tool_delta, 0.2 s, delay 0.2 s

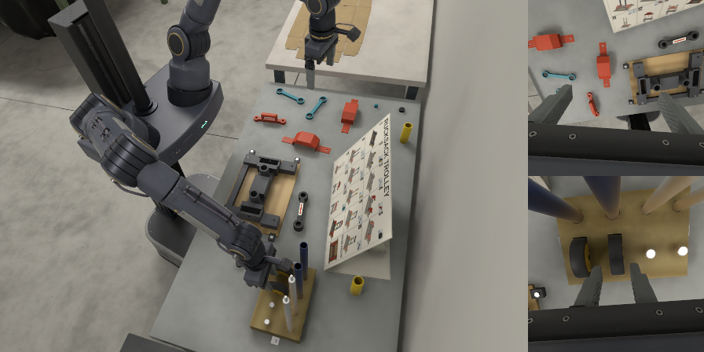R -77 992 374, 20 98 -6, -30 0 -95, 35. L 99 693 874, 0 100 0, -54 0 -84, 110. Base. Camera 1095, -8 80 59, 100 10 0

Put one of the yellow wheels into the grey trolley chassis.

R501500537 L500500500 B500500500
